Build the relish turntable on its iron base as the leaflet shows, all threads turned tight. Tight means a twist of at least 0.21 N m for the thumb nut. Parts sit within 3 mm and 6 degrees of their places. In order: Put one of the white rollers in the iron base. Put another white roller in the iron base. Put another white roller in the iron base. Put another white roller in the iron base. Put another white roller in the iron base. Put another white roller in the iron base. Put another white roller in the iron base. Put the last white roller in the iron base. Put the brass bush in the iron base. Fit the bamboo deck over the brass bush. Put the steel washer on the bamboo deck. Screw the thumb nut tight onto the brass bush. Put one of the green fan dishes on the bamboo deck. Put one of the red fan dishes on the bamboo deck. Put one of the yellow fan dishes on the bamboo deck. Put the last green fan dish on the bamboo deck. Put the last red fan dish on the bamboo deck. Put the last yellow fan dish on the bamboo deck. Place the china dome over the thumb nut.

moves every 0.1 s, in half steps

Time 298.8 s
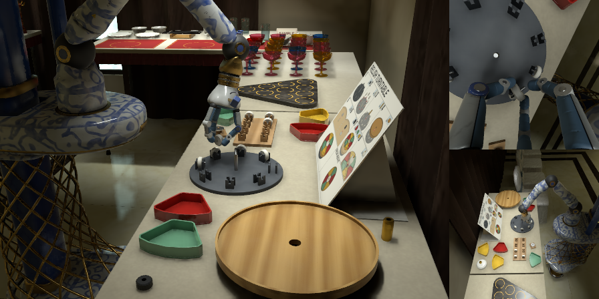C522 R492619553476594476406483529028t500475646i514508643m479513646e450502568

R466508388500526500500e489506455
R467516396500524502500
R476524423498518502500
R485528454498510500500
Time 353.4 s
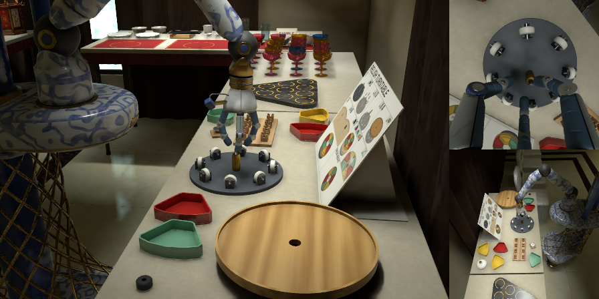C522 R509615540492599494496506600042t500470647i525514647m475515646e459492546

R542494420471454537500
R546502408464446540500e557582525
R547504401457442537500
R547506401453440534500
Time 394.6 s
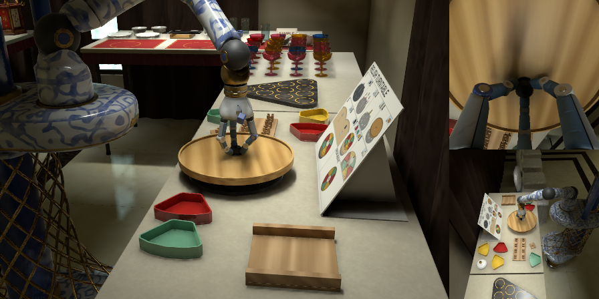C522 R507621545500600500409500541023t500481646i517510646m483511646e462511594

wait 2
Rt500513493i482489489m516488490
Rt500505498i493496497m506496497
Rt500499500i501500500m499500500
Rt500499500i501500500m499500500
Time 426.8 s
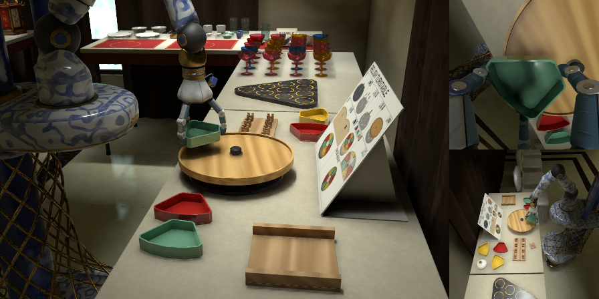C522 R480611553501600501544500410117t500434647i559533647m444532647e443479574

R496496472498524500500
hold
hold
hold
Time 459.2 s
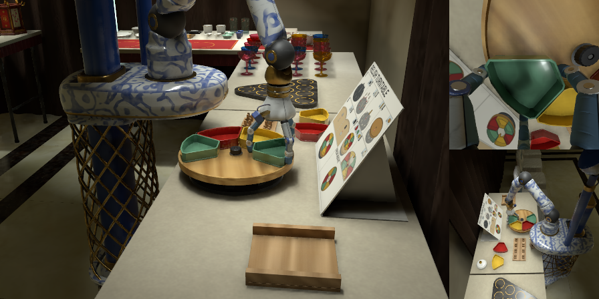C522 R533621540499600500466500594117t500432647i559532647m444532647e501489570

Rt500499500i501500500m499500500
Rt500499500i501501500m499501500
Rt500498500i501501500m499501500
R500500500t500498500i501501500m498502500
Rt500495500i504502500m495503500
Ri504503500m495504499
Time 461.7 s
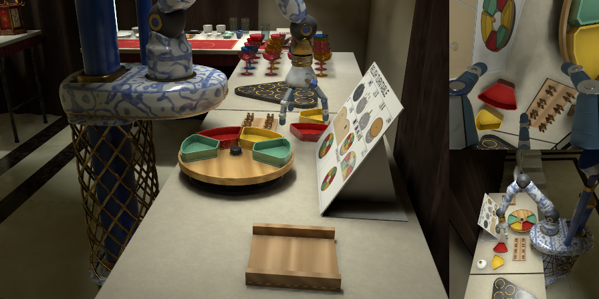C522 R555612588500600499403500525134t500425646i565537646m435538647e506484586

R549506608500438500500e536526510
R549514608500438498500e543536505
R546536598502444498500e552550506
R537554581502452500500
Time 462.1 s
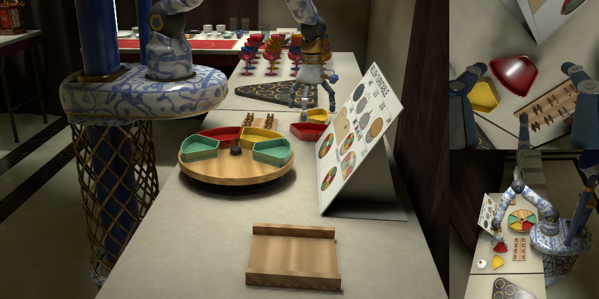C522 R566618610500600499402500481134t500425646i565537646m435538647e516492588

R522558551502470500500
R510550523502488498500
R501528504
R500510500
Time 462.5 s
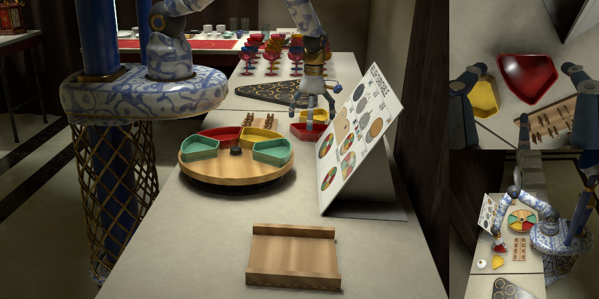C522 R568626615500600500404500472134t500425646i565537646m435538647e524500591

R500500498500500500500
hold
hold
R500516498
R499532496
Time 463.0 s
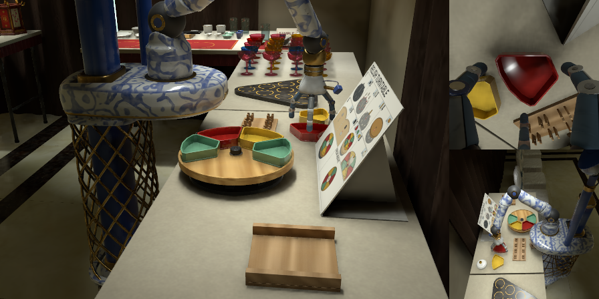C522 R568628614500600500404500472134t500425646i565537646m435538647e524501591

R501538496500498500500
R500534498
R498520498
hold
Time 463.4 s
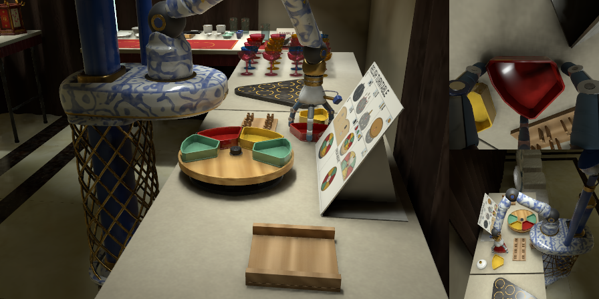C522 R568635614500600500404500471134t500425646i565537646m435538647e527506591

hold
Rt500504500i497499500m502499500
Rt500509500i492496500m507496500
Rt500512500i489494500m510494500
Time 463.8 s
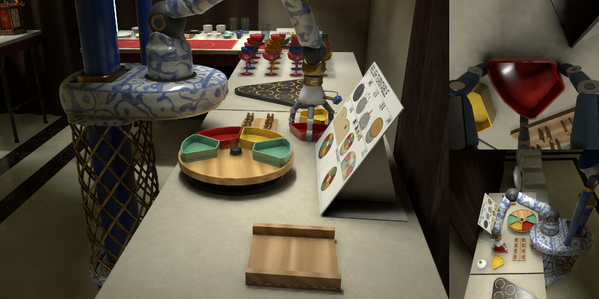C522 R568635614500600500404500471124t500431646i560535646m439535647e527506591

Rt500510500i489494500m510494500
Rt500500501i499499501m500499500
Rt500500502i491494502m506497502
Rt500506502i484490502m514493502
Rt500512502i479488502m520491502
Ri480489501m518492501
hold
Ri480489501
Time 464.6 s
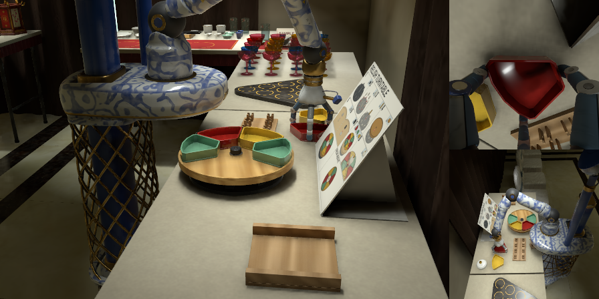C522 R568635614500600500404500471117t500433648i558533647m443532647e527505591

Rm517493501
hold
R500496500
R500474498
R497446494500504500500i480488501m518494501
R489420482500514500500
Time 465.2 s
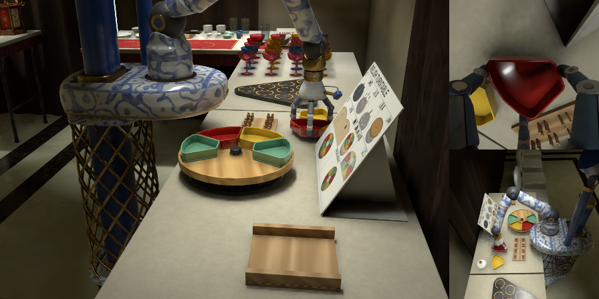C522 R568631613500600500404500471117t500433648i558533647m443532647e524501590

R480408465500528500500
R468420440500546500500
R457442422500562502500
R451468409500570502500
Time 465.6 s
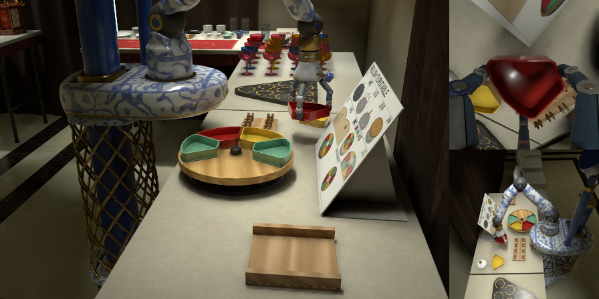C522 R561612602501600500400501504117t500433648i558533647m443532647e511488586

R448488401500576502500
R446498399500578502500
R446500401500576502500
R446500401498576502500
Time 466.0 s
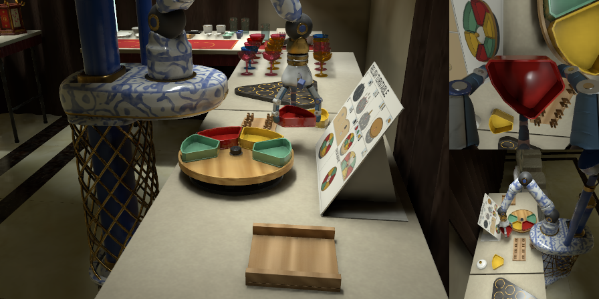C522 R549611580500600501418500558117t500433648i558533647m443532647e501483580

R448500399498576502500
R446500401498576500500
R446498401500576500500
R446498401500576502500
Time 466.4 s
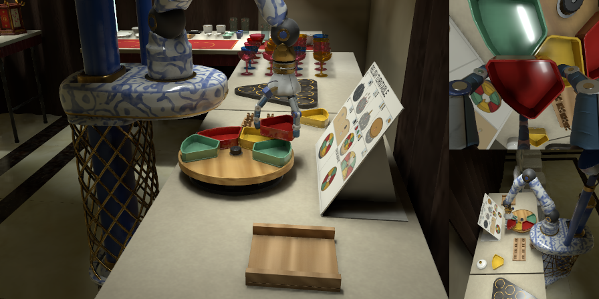C522 R539611561500600500457500590117t500433648i558533647m443532647e494481575

R448500401500576502500e482502478
R448500401498576500500e484506478
R446498401498576500500
R446498401498576502500t501511501i480487501m518495501
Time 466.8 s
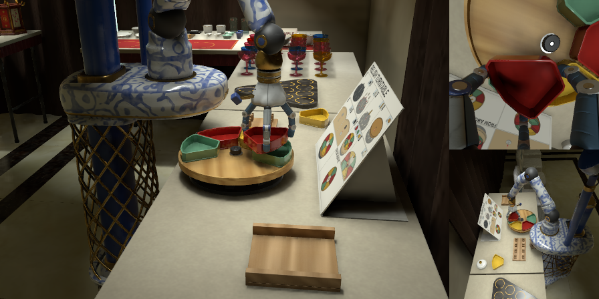C522 R525611537500600501521499598117t500433648i558533647m443532647e489483569

R449500407500572502500
R459500423500558500500
R469500446498542500500
R485498472498522500500
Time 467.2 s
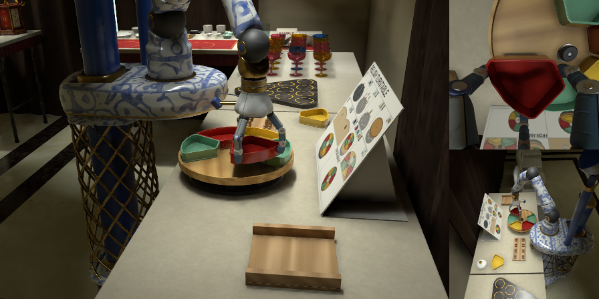C522 R516611521500600501562499579117t500433648i559532647m444532647e486486563

hold
hold
R500500502
hold
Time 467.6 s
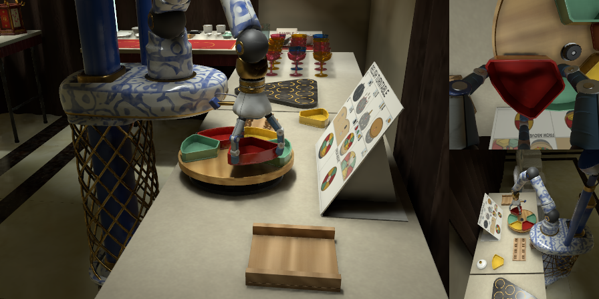C522 R515611519500600501564499577117t500433648i559532647m444532647e486486563

hold
hold
Rt501510501i479489501m517494501
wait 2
R500504498500502500500
R501512494500504500500
R501518494t501510501
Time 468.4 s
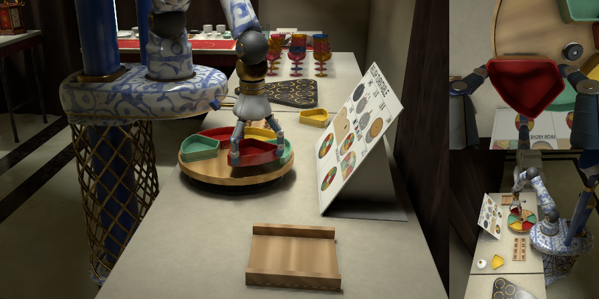C522 R515612519500600501565499576117t500433648i559532647m444532647e487487562

R500520498t501510501
R498520500t501510501
R498518502t501510501m516494501
R499512504t501510501
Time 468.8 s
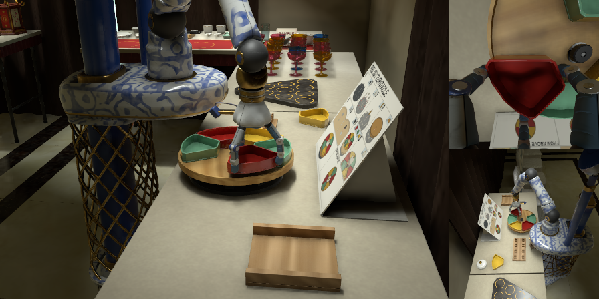C522 R515617519500600501565499576117t500433648i559532647m444532647e488490560

R499506506t501510501
R499508504t501510501i479488501
R500512500t501510501
R500512498t501510501
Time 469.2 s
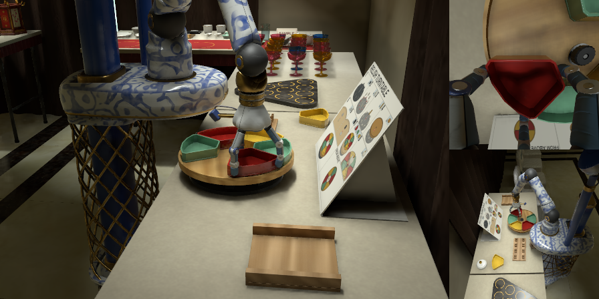C522 R515619520500600501565499576117t500433648i559532647m443532647e488491559

R502510498t501507500i484491501m512495501
Rt500502500i495497501m504498501
Rt500499500i501500500m500501500
Ri501501500m499501500
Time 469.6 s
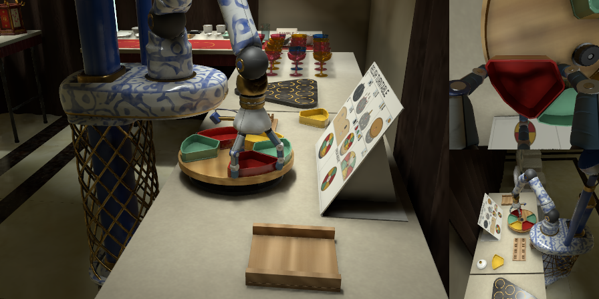C522 R515621519500600501565499576118t500432647i559533647m443532647e489492558

Rt500498500i501501500m498502500
Rt500498500i501501500
Rt500495500i504503500m496503500
Rm496503500
Ri502502500m496503499
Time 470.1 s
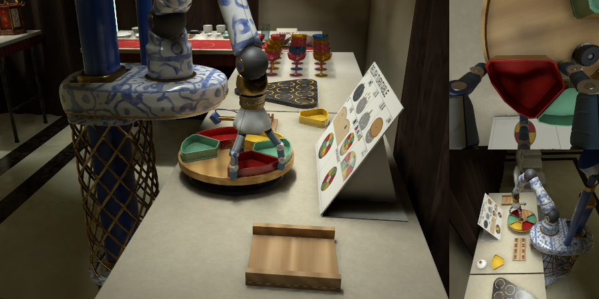C522 R515621519500600501565499576129t500427647i564536647m439535648e489492558

Rt500499499i500501500
hold
hold
R500480500
R500462502t500499500i501501500m499501500
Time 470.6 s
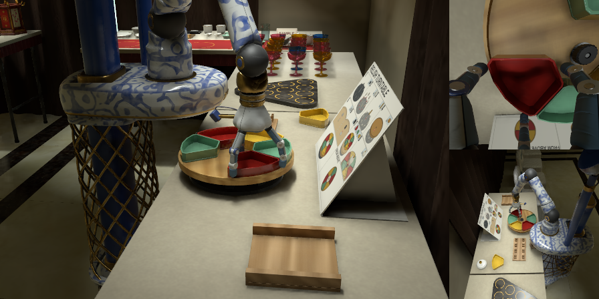C522 R515618519500600500565499576132t500426646i564537647m436537647e488491559

R507460517500496500500
R516470536500492500500
R532482562500484500500
R544488586500478500500
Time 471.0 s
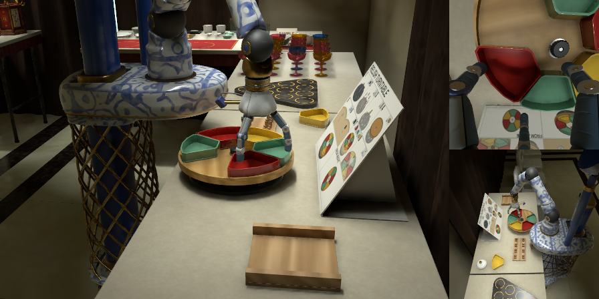C522 R520612529501600500558500581135t500425646i566538646m435538647e488485565

R548494600500476500500
R549498606500476500500
R551500605500474502500
R553500605500474502500
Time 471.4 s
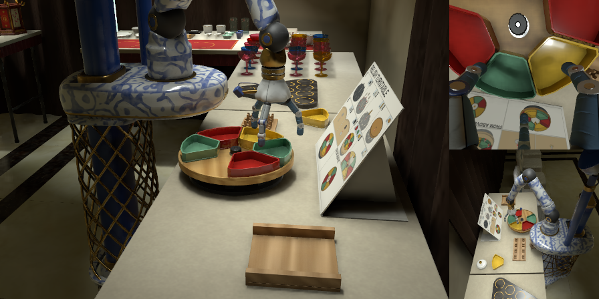C522 R532612552500600499542501591135t500425646i566538646m435538647e495481576

R551502605502474500500
R549502606502474500500
R551500603502476500500
R551500603502476500500e535500553
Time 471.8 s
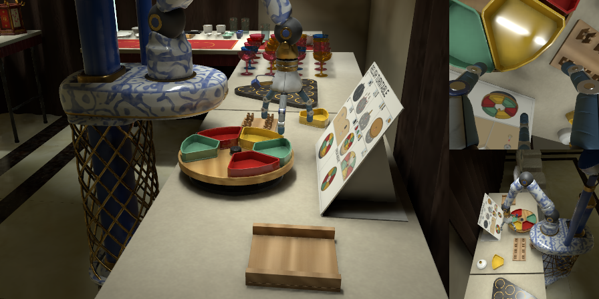C522 R543612575500600500524500597135t500425646i566538646m435538647e502480586

R551502603500474500500e535504555
R551502605500474500500e531508552
R551500603502476500500e528510548
R551500603502476498500e530512546
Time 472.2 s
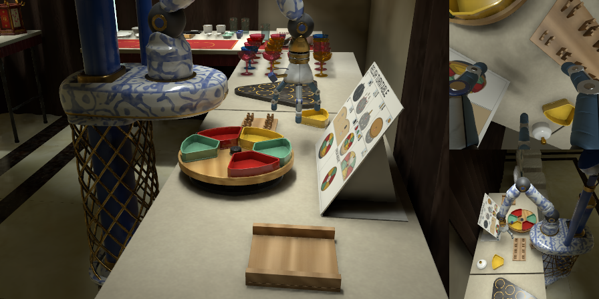C522 R555612597499600500505500600135t500425646i566538646m435538647e509482598

R553502603500474498500
R551502603500474500500
R551500605502474500500
R551502603502476500500
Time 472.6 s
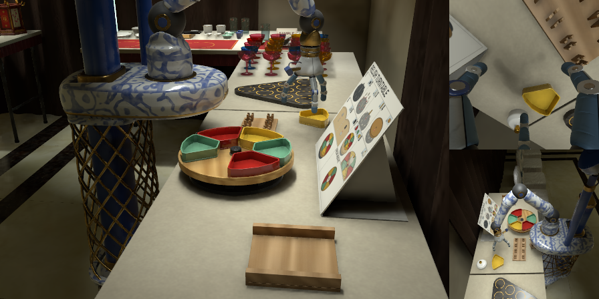C522 R567613620500600500485500599135t500425646i566538646m435538647e516486609

R551508603500476498500
R551518601500476498500
R545536592502478498500
R539552577502482500500
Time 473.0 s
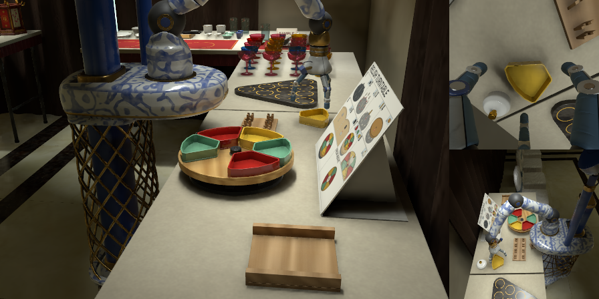C522 R577619641500600500469500595135t500425646i566538646m435538647e524495619

R524554547500488500500
R509548521500494498500
R503528504
hold
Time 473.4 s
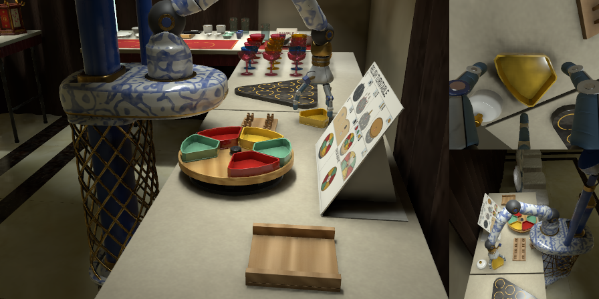C522 R580627645500600499465501594135t500425646i566538646m435538647e530504623

R500500498
hold
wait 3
R500498498
hold
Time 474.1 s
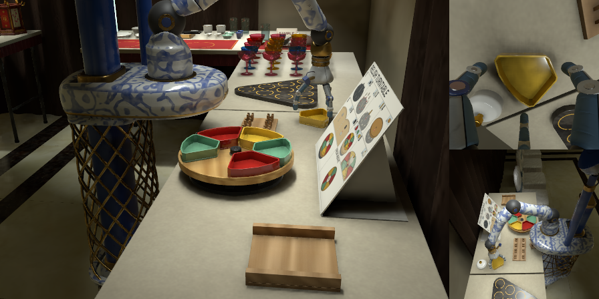C522 R579627645500600499465501594135t500425646i566538646m435538647e530504623

R500498500
hold
hold
R500516500
R500532500
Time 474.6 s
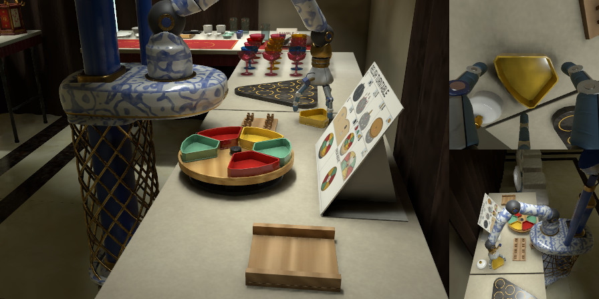C522 R580629645500600499465501594135t500425646i566538646m435538647e530504623

R500538500
R500532500
R500520500
hold
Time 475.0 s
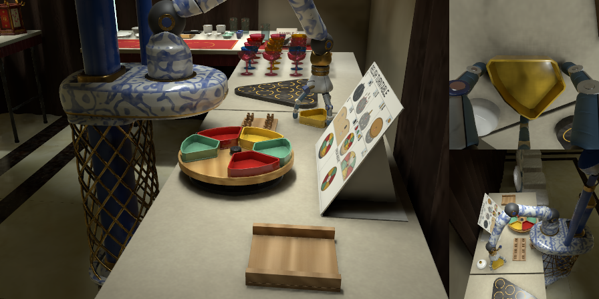C522 R580635645500600499465501594135t500425646i566538646m435538647e533509624

hold
Rt500504500i497499500m502498500
Rt500509500i492496500m507496500
Rt500512500i489494500m510494500
Rt500510500i490494500m510494500
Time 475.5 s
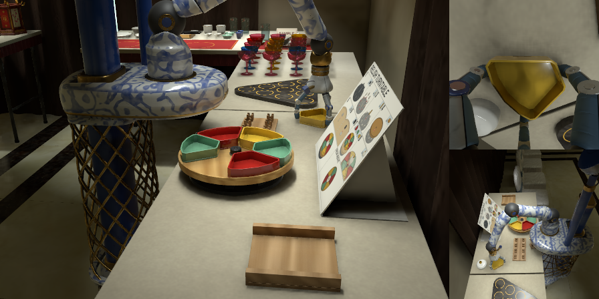C522 R580635645500600499465501594119t500433646i559534646m441534646e533509624

Rt500502500i499499500m501499500
Rt500500502i492495502m506497502
Rt500505502i484490502m514493502
Rt500511502i479487502m520490502
Ri480489501m518492501
hold
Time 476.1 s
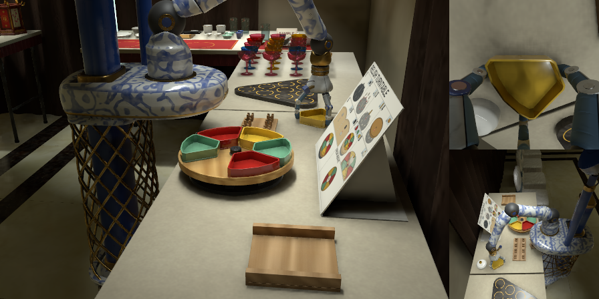C522 R580635645500600499465501594117t500433647i559533647m443531647e533509624

hold
R498474498
R495446495502502500500i480489501
R487422484502508500500
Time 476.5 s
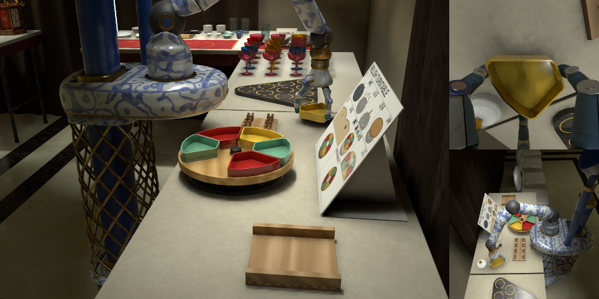C522 R579627644501600500467500594116t500434648i559533647m444530647e530505623

R477410469500516502500
R461420447498526502500m516499501
R448442429500534502500
R442466418500540502500i479486502m515503500e451446471
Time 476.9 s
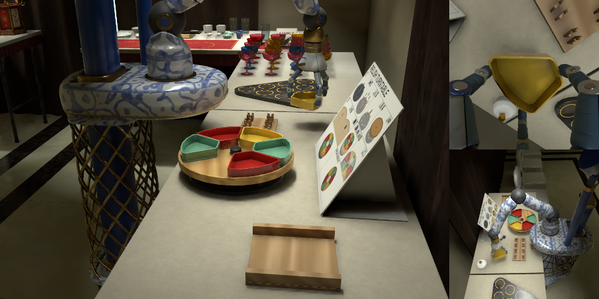C522 R570612632501600500487500599113t500436648i560534646m446527648e520489617

R438484413500542502500
R435494411498544502500
R435496411498544502500
R436498413500544502500
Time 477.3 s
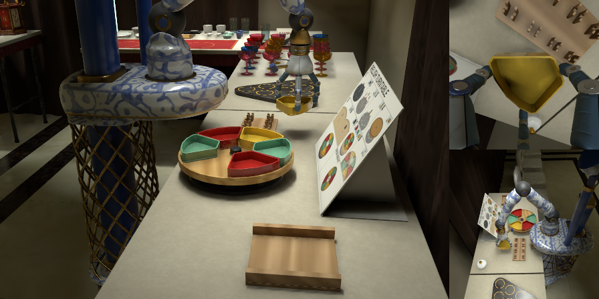C522 R556611613500600500520500598114t500436648i562534646m448528648e511481610

R435500411500544502500t501508501m514502500
R435500411500542502500
R435500411500542502500t501507501i477486502m513503500
R436498413498542500500
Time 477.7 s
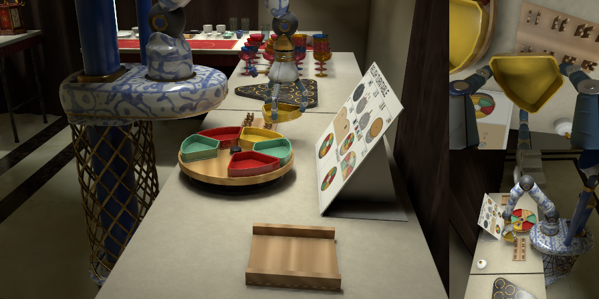C522 R541611594500600501550499586114t500436648i562534646m448529648e504477602

R438498413498544500500t501506501
R438500413500544502500t501506500
R437500411500542502500t502506500
R436500413500542502500t502506500
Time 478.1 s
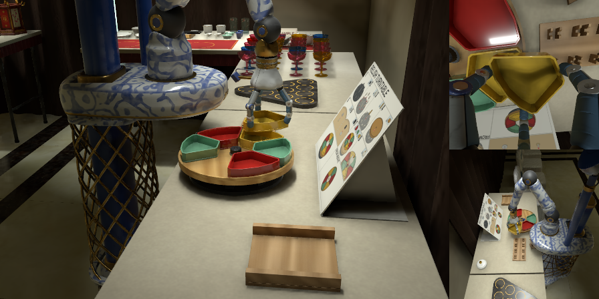C522 R529611577500600501573499568114t500436648i562533646m448529648e497475593

R436498413498544502500t502506501m512503500
R436498413498544500500t502506501i476486502
R438500413500542500500t502506501
R436500413500542502500t502506500
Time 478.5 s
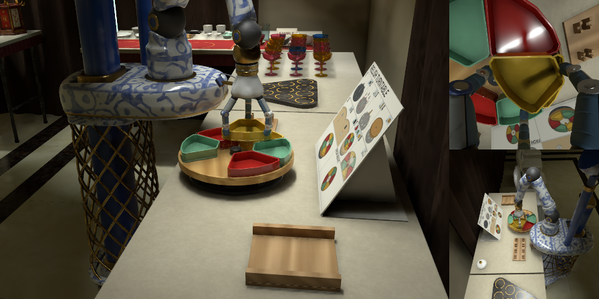C522 R513611556501600501593499537114t500436648i562533646m448530648e490475583

R438500413500542502500t502506500
R438500413498544500500t502506500
R438500413498544500500t502506501
R438500413500542500500t502506501e482514462
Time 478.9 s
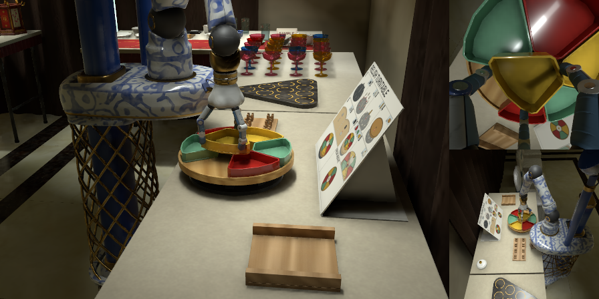C522 R498611537501600501600499505114t500436648i562533646m448530648e484477574

R440498416500540500500t502506501i475486502
R451500433498532500500t502506501
R464500453498524500500t502506500
R482498477t502506500
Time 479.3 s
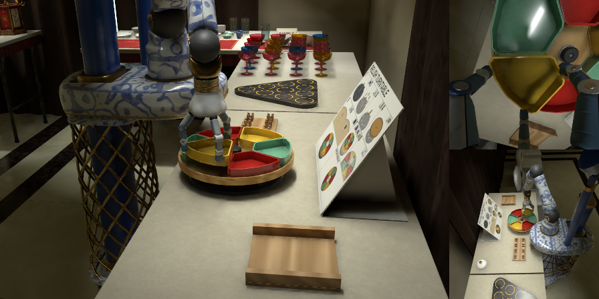C522 R489611524502600501599499483114t500436648i562533646m448530648e480480567

R495498493500504502500t502506500
Rt502506501
Rt502506501
Rt502506501
Rt502506501
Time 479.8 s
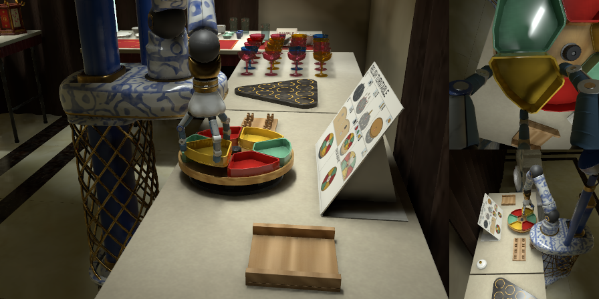C522 R488611524501600501598500483114t500436648i562533646m448530648e480480567

R500498498498500498500t502506500
R494496491496504499500t502506500
R493500491496506501500t502506500
R497512494t502506501
